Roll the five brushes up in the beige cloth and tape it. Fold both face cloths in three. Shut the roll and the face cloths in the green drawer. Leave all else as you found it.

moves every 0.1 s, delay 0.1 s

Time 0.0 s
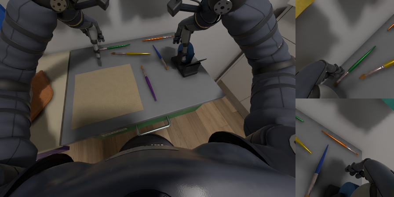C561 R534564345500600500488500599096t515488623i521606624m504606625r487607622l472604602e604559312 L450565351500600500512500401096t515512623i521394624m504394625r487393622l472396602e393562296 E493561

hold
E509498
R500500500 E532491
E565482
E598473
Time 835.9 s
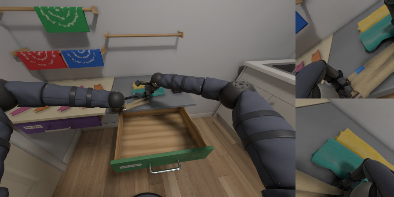C539 R500608388491600498477500597000t514536625i524551626m507549626r490542561l478540555e573548315 L460607363496598517533517407000t516458622i523446624m506451624r490458558l478459553e399538302 E500539

Lt500496499r499499498
Lt499500500i500501500m500501499r500500499
Lr500501501l501500501
Lt500499500
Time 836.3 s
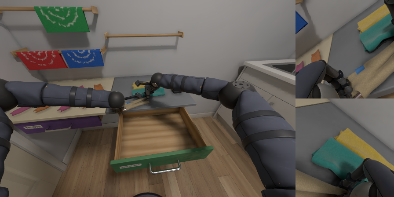C539 R500608388491600498477500597000t514536625i524550626m507549626r490542561l478540555e573548315 L460608362496598517533517407000t516459622i524447624m506451624r490458557l478459552e399538302 E500539

Lt499505502i500499501m501499501r500502507l501502506
Lt499501502i500502501m501502502r500502508l500502507
Lt499508502i500492501m500489501l500501506
Lt499508501i500489500m500489500r500500502l500500502
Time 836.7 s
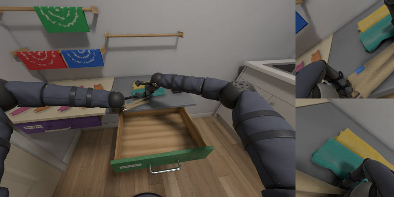C539 R500608388491600498477500597000t514536625i524550626m507549626r490542561l478540555e573548315 L460607362496598517533517407000t516460624i524447625m507449625r490460565l478461559e399538302 E500539

L500501500t499509501i500489500r500500501
Lt500508501i500492500
Lt500508501i500494500
Li500495501
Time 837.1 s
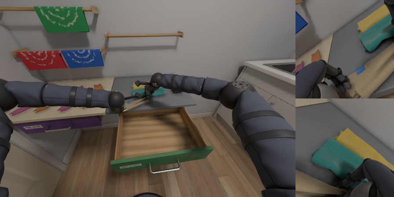C539 R500608388491600498477500597000t514537625i524550626m507549626r490542561l478540555e573548315 L460607362496598517533517407014t515467624i523436625m507440625r490460566l478461559e399538302 E500539

Lt500499500m500501500
Lt501493499i500503500m500502499r500499498l500500499
Lt501492499m500502499r500500497l501500497
Li500504499r500500498l501500498
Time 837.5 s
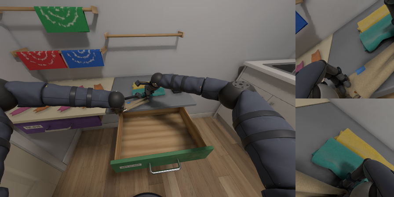C539 R500608388491600498477500597000t514536625i524550626m507549626r490542561l478540555e573548315 L460608362496598517533517407008t515462623i523436625m507442624r490460564l479461558e399538302 E500539

L500500500t500500499i500501500m500499501
L500499500t500507501i500499500m500495501r500500501l500500501
L500498501t499512501i500497500m500492501r500500502l500500502e502495500
L500496501t500511502m500492501
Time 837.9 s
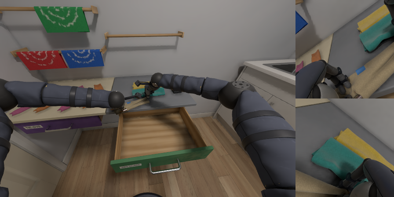C539 R500608388491600498477500597000t514536625i524550626m507549626r490542561l478540555e573548315 L460607362496598517533517407015t515466623i523435625m507438625r490460565l479461558e400537302 E500539

L500495501t500509501
L500495500r500500501l500500501
L499494500t500501500
L499493500
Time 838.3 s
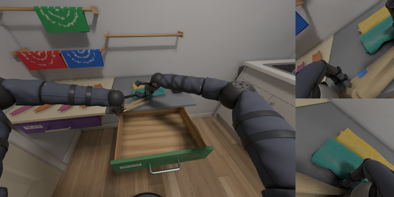C539 R500609388491600498477500597000t514536625i524550626m507549626r490542561l478540555e573548315 L460605363496598517533517407026t515474624i523434625m507433625r490460566l479461559e400536302 E500539

L498493500
L497492500
L497492500
L497493500
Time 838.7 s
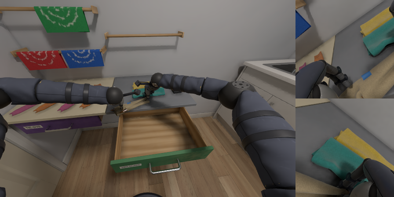C539 R500608388491600498477500597000t514536625i524550626m507549626r490542561l478540555e573548315 L459602363496598517533517407025t515474624i523434625m507433625r490460566l479461560e398535300 E500539

L498495500
L498497500
hold
hold
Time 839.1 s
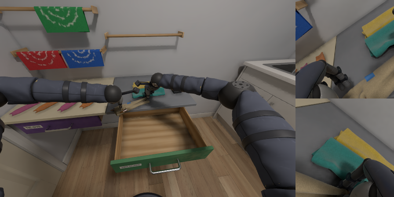C539 R500608388491600498477500597000t514536625i524550626m507549626r490542561l478540555e573548315 L458600363496598517533517407025t515474624i523434625m507433625r490460566l479461560e397534300 E500539

hold
hold
hold
hold
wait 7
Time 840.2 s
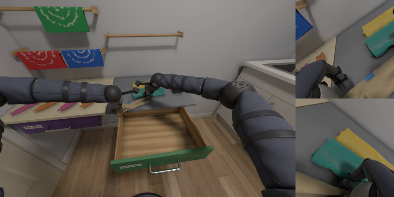C539 R500609388491600498477500597000t514536625i524550626m507549626r490542561l478540555e573548315 L458600363496598517533517407025t515474624i523434625m507433625r490460566l479461560e397534300 E500539

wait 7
Lt500502500i500496501m500502499
Lt500511502i499485503m499512491
Lt500525502i497476502m498519474
Lt500533499i494472499m499521458
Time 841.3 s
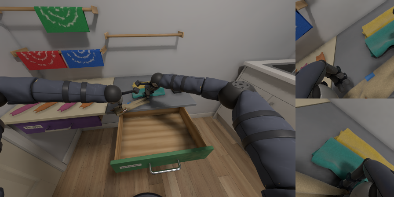C539 R500609388491600498477500597000t514536625i524550626m507549626r490542561l478540555e573548315 L458600363496598517533517407038t515485626i522418628m506446613r490460566l479461560e397534300 E500539

Lt500527497i494478497m500510463
Li495485496m501503481
Li497493497m501500492
Li498497499m500500496
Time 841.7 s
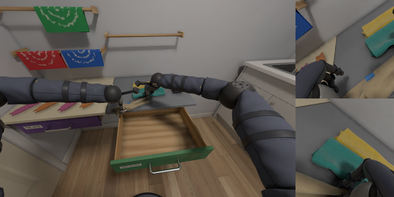C539 R500609388491600498477500597000t514536625i524550626m507549626r490542561l478540555e573548315 L458600363496598517533517407070t515512623i516395624m506457578r490460566l479461560e397534300 E500539

hold
Lt500489501i500513502
L501500499501499501500t500484501i500512502
L501500498502499501500t500485501i500512501
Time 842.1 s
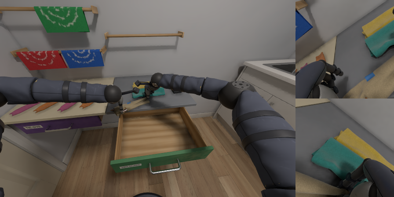C539 R500608388491600498477500597000t514536625i524550626m507549626r490542561l478540555e573548315 L459600363495598518534518408056t515502624i515405626m506456574r490460566l479461560e398534300 E500539

L501501497502499501500t500488500i500511500
L501501497503498501500t500486500i500511500
L502502496504498502500t500487500i500511500
L502502496504498502500t500489500i500511500
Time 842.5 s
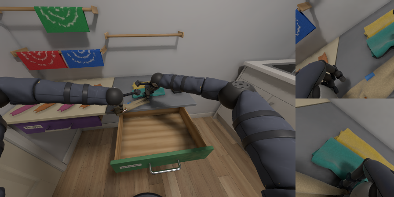C539 R500609388491600498477500597000t514536625i524550626m507549626r490542561l478540555e573548315 L459601361493597522536523409033t515485624i515418626m506456574r490460566l479461560e399535301 E500539

L502502496504498502500t500491500i500511500
L502502496504498502500t500492500i500513500
L502502496504498502500t500491500i500511500
L502502496504498502500t500497500i500506500
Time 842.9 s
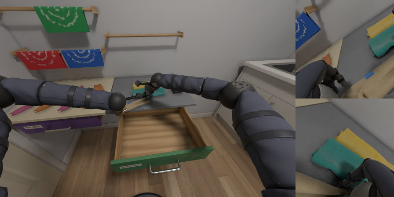C539 R500609388491600498477500597000t514536625i524550626m507549626r490542561l478540555e573548315 L460602360490596528538529412015t515475625i515433626m506457574r490460566l479461560e401535303 E500539

L502502496504498502500t500496500i500504500
L502502496504498502500t500498499i500504499e508498504
L501502496504498502500t500493499i500509498m500500498r500499498l500500498
L502501496504498502500t500498500i499500500m501500500r500499500l501500500
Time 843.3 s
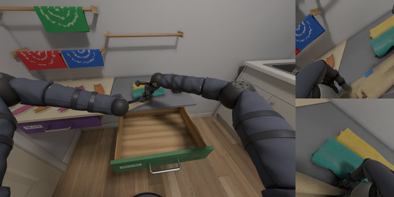C539 R500608388491600498477500597000t514536625i524550626m507549626r490542561l478540555e573548315 L460602359486593533539536415007t515470624i516439625m506457574r490460566l479461559e404535304 E500539

L502502496504498502500
L502502496504498502500m500500501r500500501l500500501
L502502496504498502500i500499500
L502503496504498502500
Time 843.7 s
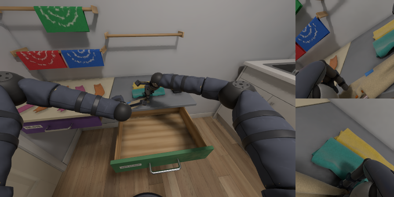C539 R500608388491600498477500597000t514536625i524550626m507549626r490542561l478540555e573548315 L461603357482591538540542419008t515470624i515437626m506457574r490459566l479461560e407536306 E500539

L502503496504498502500
L502502496504498502500
L501502496504498502500
L501502496504498502500
